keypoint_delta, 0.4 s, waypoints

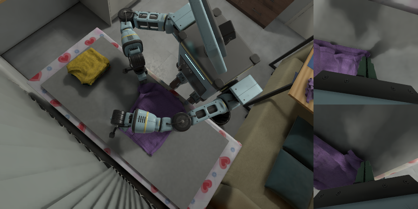R 59 1023 468, 17 98 -13, -36 18 91, 1. L -52 1049 174, 3 100 -2, -78 3 63, 2. Base. Camera 1086, 15 95 29, 99 -16 0

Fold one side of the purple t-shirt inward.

R530461471482506525483501516 L516484485485498515478502520 B499500500
